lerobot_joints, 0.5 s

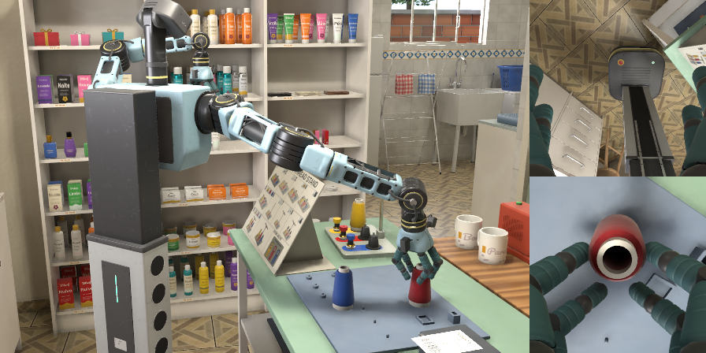R joints 110 121 -124 52 103 -63 36, 96 -772 94, 20 -6 -98, -28 -96 0, 38, tips 19 -27 131, 19 27 131, -19 17 128, -19 -17 128. L joints 128 34 -107 89 -59 97 -38, 472 146 438, 0 0 -100, 0 -100 0, 112, tips 19 66 131, 19 -66 131, -19 -66 131, -19 66 131. Torso joints 757. Base. Camera -1235 -1100 672, 84 48 -24, 50 -87 -1
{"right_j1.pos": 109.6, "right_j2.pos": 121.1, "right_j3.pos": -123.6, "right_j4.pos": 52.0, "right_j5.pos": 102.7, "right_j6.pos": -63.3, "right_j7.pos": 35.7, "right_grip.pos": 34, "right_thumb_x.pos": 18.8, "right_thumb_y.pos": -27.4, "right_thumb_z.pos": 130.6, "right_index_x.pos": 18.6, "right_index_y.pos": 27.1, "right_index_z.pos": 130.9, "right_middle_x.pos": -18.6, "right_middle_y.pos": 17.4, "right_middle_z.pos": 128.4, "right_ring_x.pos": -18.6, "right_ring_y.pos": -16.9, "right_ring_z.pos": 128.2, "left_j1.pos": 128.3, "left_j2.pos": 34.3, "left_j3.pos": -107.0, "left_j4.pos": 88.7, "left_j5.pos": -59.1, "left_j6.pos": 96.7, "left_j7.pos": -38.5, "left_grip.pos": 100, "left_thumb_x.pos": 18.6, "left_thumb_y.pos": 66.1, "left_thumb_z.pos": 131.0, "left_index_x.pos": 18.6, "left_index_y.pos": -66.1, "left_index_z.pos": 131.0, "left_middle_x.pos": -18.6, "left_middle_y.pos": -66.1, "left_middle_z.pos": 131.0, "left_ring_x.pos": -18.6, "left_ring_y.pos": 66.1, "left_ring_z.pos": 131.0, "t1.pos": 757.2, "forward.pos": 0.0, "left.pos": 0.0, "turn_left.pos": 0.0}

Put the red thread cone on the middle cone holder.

{"right_j1.pos": 106.0, "right_j2.pos": 122.7, "right_j3.pos": -120.2, "right_j4.pos": 57.3, "right_j5.pos": 101.6, "right_j6.pos": -63.3, "right_j7.pos": 39.0, "right_grip.pos": 21, "right_thumb_x.pos": 18.8, "right_thumb_y.pos": -16.7, "right_thumb_z.pos": 128.8, "right_index_x.pos": 18.6, "right_index_y.pos": 12.2, "right_index_z.pos": 127.1, "right_middle_x.pos": -18.6, "right_middle_y.pos": 13.0, "right_middle_z.pos": 127.5, "right_ring_x.pos": -18.6, "right_ring_y.pos": -12.2, "right_ring_z.pos": 127.7, "left_j1.pos": 128.4, "left_j2.pos": 34.4, "left_j3.pos": -107.0, "left_j4.pos": 88.8, "left_j5.pos": -59.1, "left_j6.pos": 96.7, "left_j7.pos": -38.5, "left_grip.pos": 100, "left_thumb_x.pos": 18.6, "left_thumb_y.pos": 66.1, "left_thumb_z.pos": 131.0, "left_index_x.pos": 18.6, "left_index_y.pos": -66.1, "left_index_z.pos": 131.0, "left_middle_x.pos": -18.6, "left_middle_y.pos": -66.1, "left_middle_z.pos": 131.0, "left_ring_x.pos": -18.6, "left_ring_y.pos": 66.1, "left_ring_z.pos": 131.0, "t1.pos": 757.2, "forward.pos": -0.1, "left.pos": -0.2, "turn_left.pos": 0.0}
